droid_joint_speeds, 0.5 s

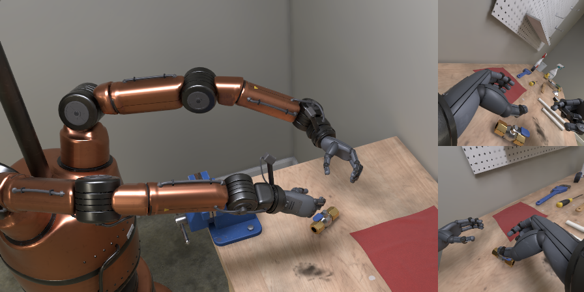R joints -5 74 35 51 -40 18 59, 695 172 151, 0 84 -54, 98 -10 -15, 18, tips 12 18 105, 12 60 105, 5 37 62, -8 34 55. L joints 20 70 -21 39 -86 -63 153, 724 283 138, 24 -96 -17, -96 -26 8, 49, tips 13 -8 105, 18 -70 105, 3 -70 105, -10 -71 102. Torso joints 128. Camera 1067 -769 1181, -42 64 -65, 88 47 -10

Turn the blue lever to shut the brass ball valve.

[0.00, -0.01, 0.00, 0.00, 0.01, 0.01, 0.00, 0.78, 0.000, 0.000, 0.000, 0.000, 0.000, 0.000, 0.000, 0.000, 0.000, 0.000, 0.000, 0.000, -0.01, -0.01, -0.02, 0.01, 0.01, -0.01, 0.00, 0.38, 0.000, 0.000, 0.000, 0.000, 0.000, 0.000, 0.000, 0.000, 0.000, 0.000, 0.000, 0.000, -0.089]
